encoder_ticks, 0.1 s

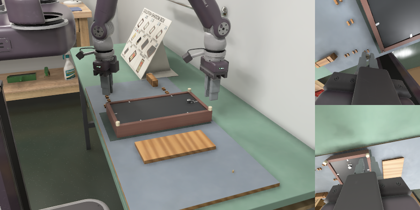R joints -4 65 21 58 0 36 4, 556 -157 112, 0 0 -100, 0 -100 0, 22. L joints -35 41 48 106 2 -15 -3, 250 59 82, 1 1 -100, -59 -81 -1, 12. Torso joints 826. Base. Camera 83 -977 524, 30 85 -44, 94 -33 0
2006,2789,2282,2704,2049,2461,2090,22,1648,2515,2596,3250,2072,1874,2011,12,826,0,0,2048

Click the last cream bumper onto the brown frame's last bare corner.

2006,2790,2282,2704,2049,2461,2090,22,1593,2494,2579,3251,2057,1913,2298,6,826,0,0,2048
